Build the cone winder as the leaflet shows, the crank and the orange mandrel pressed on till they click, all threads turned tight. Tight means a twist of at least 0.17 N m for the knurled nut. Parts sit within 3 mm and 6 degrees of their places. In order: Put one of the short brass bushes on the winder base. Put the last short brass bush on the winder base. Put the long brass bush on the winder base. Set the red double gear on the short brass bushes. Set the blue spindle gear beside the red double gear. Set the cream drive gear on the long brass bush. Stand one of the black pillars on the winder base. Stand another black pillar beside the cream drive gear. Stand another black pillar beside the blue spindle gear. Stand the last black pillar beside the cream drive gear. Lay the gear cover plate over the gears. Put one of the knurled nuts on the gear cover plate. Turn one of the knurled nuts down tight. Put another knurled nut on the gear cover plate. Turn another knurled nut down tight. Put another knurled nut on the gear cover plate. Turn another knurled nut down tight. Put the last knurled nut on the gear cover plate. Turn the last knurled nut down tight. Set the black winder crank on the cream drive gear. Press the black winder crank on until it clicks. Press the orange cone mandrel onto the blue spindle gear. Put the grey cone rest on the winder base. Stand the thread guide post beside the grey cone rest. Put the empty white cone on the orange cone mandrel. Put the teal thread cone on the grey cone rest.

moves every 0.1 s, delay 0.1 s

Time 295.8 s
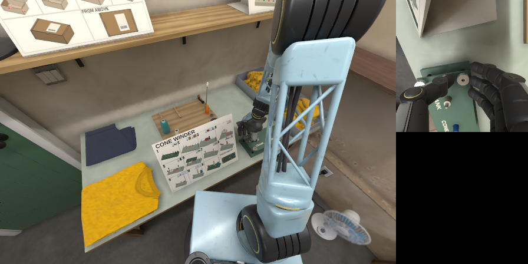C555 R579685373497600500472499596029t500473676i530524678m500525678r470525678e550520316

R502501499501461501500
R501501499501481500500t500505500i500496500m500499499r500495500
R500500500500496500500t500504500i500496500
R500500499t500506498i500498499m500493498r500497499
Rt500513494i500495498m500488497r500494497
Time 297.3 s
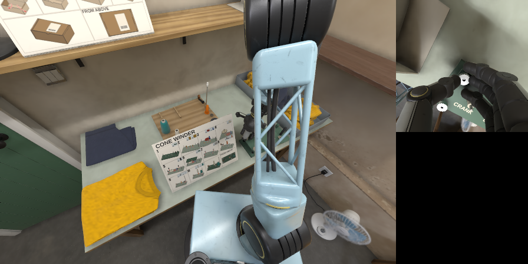C555 R579685373498600500564501577015t500485674i530511676m500523679r470510676e538522318

R500502501498550499500
R500502500498551499500t500499501m500490497
R500502500498551499500
R500503500498550499500e469518509
R499503500498550499500
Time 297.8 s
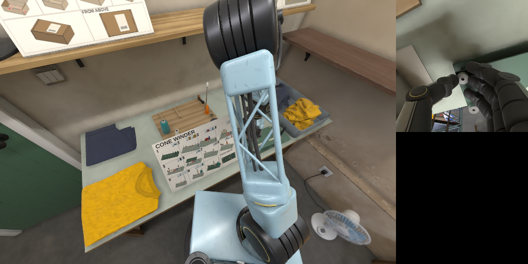C555 R579685374498600499600502497017t500482675i530516677m500522679r470515677e524528322

R499503500498550499500
R500503500498550499500e470522510
R500503500498550499500
R501503501498549499500m500492498
R502503501498548499500e476523511
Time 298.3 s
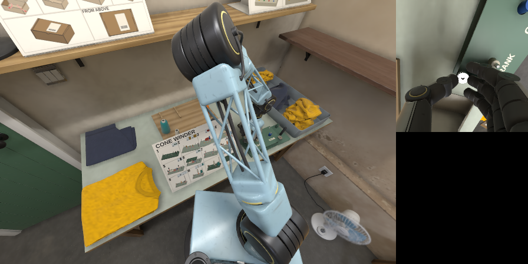C555 R579684374498600498560500420017t500481675i530516677m500521678r470515677e510538326

R502503501498548499500m500494498
R501503500499536499500t500502499m500497499
R501502500500518500500t500501500m500499500
Rt500500499i500501500m500499500r500501500
R501502500m500500499
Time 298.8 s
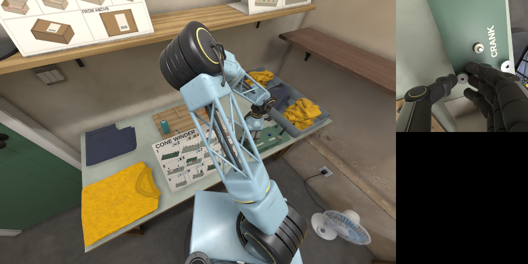C555 R579685374497600498506498400020t500479676i530516677m500522679r470515677e501546329

Rt500499500i500502500r500502500
Rt500499500i500503500m500501500r500503500
Rt500495500i500506500m500504500r500506500
Rt500494500m500504500r500507501
Rt500494500i500504501
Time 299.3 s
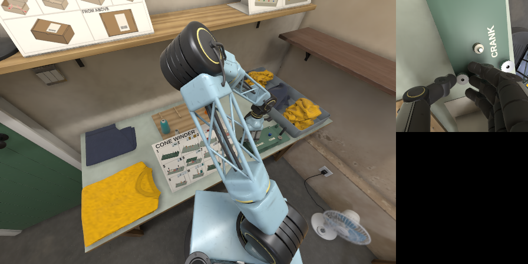C555 R579685374497600498506498400026t500476676i530521677m500525678r470520677e501546330

Rt500498500m500500499
R500500499500493500500i500502501m500498500r500502500e499500499
R500499499500483500500i500501500
R499499499501476500500
R500500500501474500500i500499500
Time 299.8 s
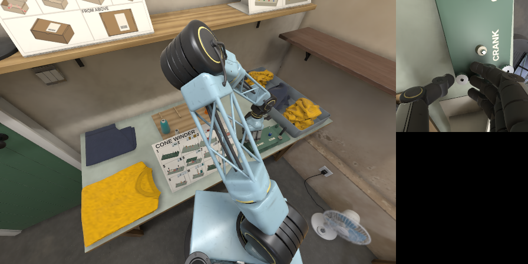C555 R579685374497600497521498402029t500473676i530524678m500525678r470524678e502546329

R500501500501473500500t500504500i500496500m500496500r500496500
R499501501501473501500t500505500i500495500m500495500r500495500
R499501500501480501500i500495500m500495500e508493498
R500501500500491500500t500505500i500496500m500499500r500495500
Rt500501500i500501500m500499499r500501500
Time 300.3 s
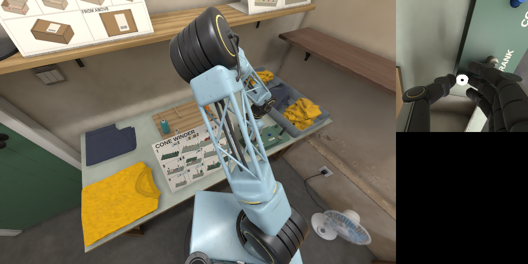C555 R579685374498600498559500419022t500477676i530520678m500522679r470520678e508540327

R500501501500500500500t500511495i500495498m500492497r500495498
R500501500t500521491i500490496m500486495r500490496
Rt500524489i500488496m500484495r500488496
R500500500500507500500t500525488i500490496m500482494r500490496
R501501500499517500500m500480493
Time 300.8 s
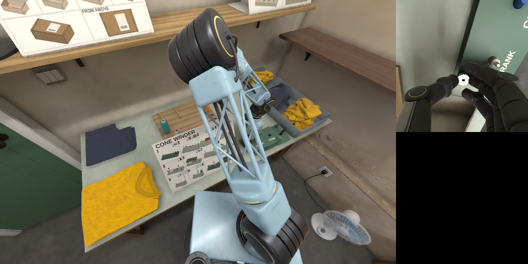C555 R579685374498600498559499419018t500482674i530509674m500523678r470509674e507540327

R501501500499525500500t500524488i500495498m500477492r500495498
R502502500499527500500t500521491m500475491
R502503500499527500500i500497500m500478493r500497500
R502504500499527500500t500515493
R502504500499521500500t500513494i500500501e489514507
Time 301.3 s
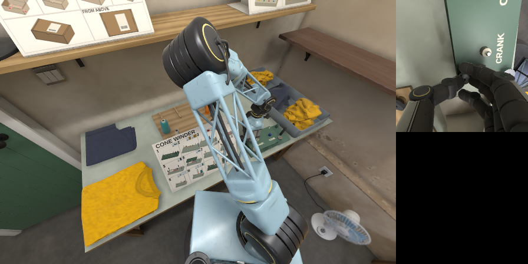C555 R579685375497600498520499402007t500493670i530503672m500524679r470503672e503544329

R502504499499511499500t500510495i500501501m500479493r500501501e492511505
Rt500508496i500503501m500481493r500503501
Rt500506497i500504501m500482494r500504501
R501504499499501500500t500504499i500504502m500483495r500504502
Rt500502500i500505502m500485496r500505502
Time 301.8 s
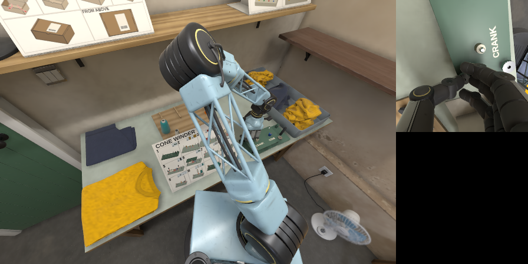C555 R579685375497600498507499400008t500493670i530506674m500524679r470506673e500547330

Rt500493503i500510503m500492497r500510503
Rt500484505i500515503m500499498r500515503
R501505500t500481506i500515503m500501499r500515503
Rt500479506m500502499
Rt500476507i500505501r500505501
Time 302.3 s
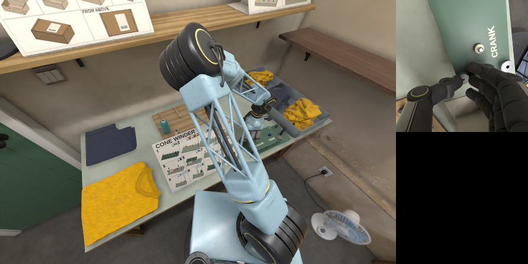C555 R579685375497600498506498400011t500489670i530522678m500524678r470522678e501547330

Rt500475507
Rt500491502
R500501499500493500500t500502500m500499500
R500500499501483501500t500506499
R500500499501476501500t500506499
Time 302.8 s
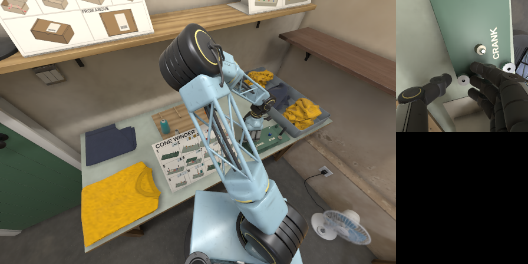C555 R579686374498600497513497401033t500469677i530524678m500525678r470524678e500547330

R500500498501474501500t500503499r500499500
R499500499501473501500t500505499i500497500m500496500r500496500e511488495
R498500499501473501500t500506500i500495500m500495500r500495500
R499501500501480500500m500495500r500495500
Rt500505500i500496500m500500499r500496500
